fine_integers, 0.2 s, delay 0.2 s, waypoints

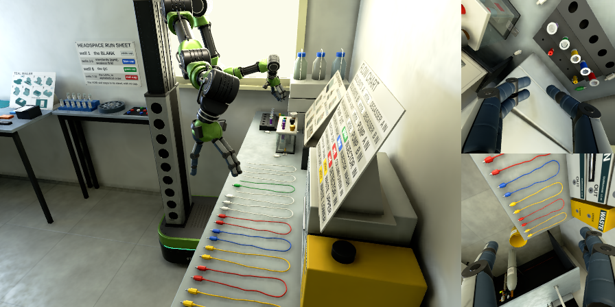R 342 -879 322, 17 -27 -95, 91 -33 26, 126, tips 0 -75 146, 12 74 147, -12 74 147. L 545 220 186, 40 -4 -92, -55 79 -27, 25, tips 0 22 145, 12 -20 146, -12 -20 147. Base. Camera 499 -1583 757, -13 87 -47, 99 13 -3
34152,-87860,32229,23285,15873,-168,12610,0,-7485,14559,1152,7364,14674,-1151,7364,14673,54514,22005,18647,-8891,26114,-2349,2501,0,2181,14530,1151,-2013,14643,-1152,-2047,14676,0,0,0

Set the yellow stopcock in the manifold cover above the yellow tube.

34225,-87896,32153,23281,15869,-170,12610,0,-7483,14560,1152,7360,14675,-1152,7360,14675,54565,29076,18647,-2580,30139,388,2570,0,2245,14533,1151,-2096,14724,-1152,-2077,14684,8,-42,1
